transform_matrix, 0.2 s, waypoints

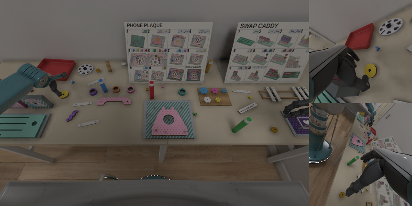R 320 -490 990, 0 0 -100, 34 94 0, 96, tips 15 -12 123, 21 106 124, 4 106 125. L 565 492 826, -1 0 -100, -76 -65 1, 35, tips 15 -13 111, 15 -81 112, 6 -44 74. Base. Head 0 57. Camera 125 0 1389, 54 0 -84, 0 -100 0
right matrix: -0.939 0.343 -0.002 0.320 0.343 0.939 -0.001 -0.490 0.002 -0.001 -1.000 0.990; gripper: 0.096; thumb: 0.015 -0.012 0.123; index: 0.021 0.106 0.124; middle: 0.004 0.106 0.125
left matrix: 0.651 -0.759 -0.006 0.565 -0.759 -0.651 -0.003 0.492 -0.002 0.007 -1.000 0.826; gripper: 0.035; thumb: 0.015 -0.013 0.111; index: 0.015 -0.081 0.112; middle: 0.006 -0.044 0.074
base: 0.000 0.000 0.000
head: 0.000 0.999

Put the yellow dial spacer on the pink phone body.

right matrix: -0.939 0.343 -0.002 0.320 0.343 0.939 -0.001 -0.491 0.002 -0.001 -1.000 0.990
left matrix: 0.651 -0.759 -0.004 0.565 -0.759 -0.651 -0.002 0.491 -0.002 0.005 -1.000 0.827; gripper: 0.034; thumb: 0.016 -0.013 0.111; index: 0.015 -0.082 0.112
